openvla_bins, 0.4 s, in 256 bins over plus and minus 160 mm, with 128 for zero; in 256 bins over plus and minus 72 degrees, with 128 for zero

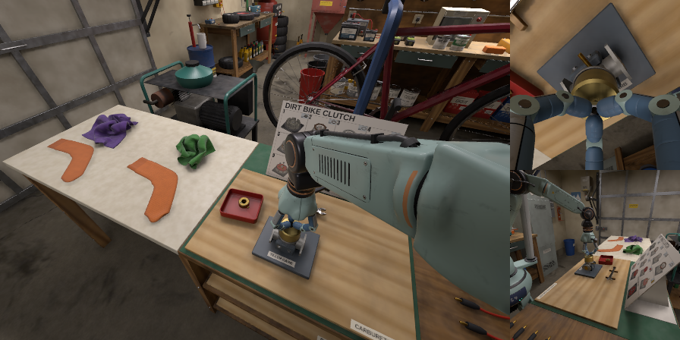R 96 145 550, -1 71 70, -7 70 -71, 8, tips 0 -12 132, 10 5 131, -11 5 131. Base. Camera 615, 0 -73 -69

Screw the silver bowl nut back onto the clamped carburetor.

128 128 128 127 175 174 0 128 128 128 128 128 128 128 128 128 128 128 128
